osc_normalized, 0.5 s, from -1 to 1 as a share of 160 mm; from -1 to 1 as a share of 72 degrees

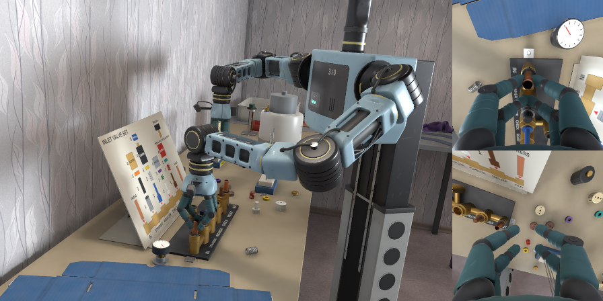R 327 -302 1001, 0 0 -100, -16 -99 0, 23, tips 19 -20 131, 19 20 131, -19 20 131, -19 -20 131. L 474 74 883, 0 1 -100, 88 -48 -1, 7, tips 19 12 129, 19 -11 130, -19 -4 128, -19 4 128. Base. Camera 721 1080 1348, -28 -93 -25, -96 27 7

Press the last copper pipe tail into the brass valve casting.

[-0.002, -0.001, 0.001, 0.000, 0.000, 0.000, 0.57, 0.000, 0.000, 0.000, 0.000, 0.000, 0.000, 0.000, 0.000, 0.000, 0.000, 0.000, 0.000, 0.001, 0.005, -0.033, 0.000, 0.000, 0.000, 1.00, 0.000, 0.000, 0.000, 0.000, 0.000, 0.000, 0.000, 0.000, 0.000, 0.000, 0.000, 0.000, 0.000, 0.000, 0.000]
